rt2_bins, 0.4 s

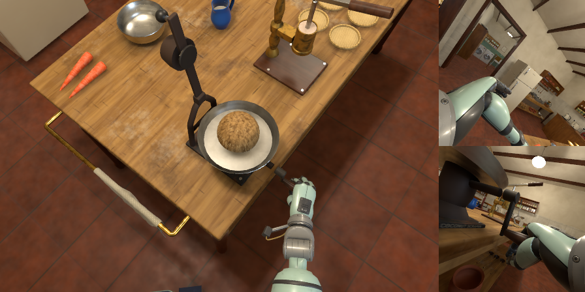R 546 -608 801, 60 -5 -80, 71 -43 56, 0, tips 15 42 124, 21 52 125, 4 50 125, -12 50 122. L 438 427 1197, 76 -61 -23, -64 -76 -10, 96, tips 15 12 123, 21 -106 124, 4 -106 125, -13 -107 122. Camera 253 -383 1785, 41 -2 -91, -11 -99 -3

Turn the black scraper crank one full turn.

0 123 133 128 129 129 126 255 128 126 129 128 129 129 128 128 128 128 127 128 128 128 128 128 128 128 0 128 128 128 128 128 128 128 128 128 128 128 128
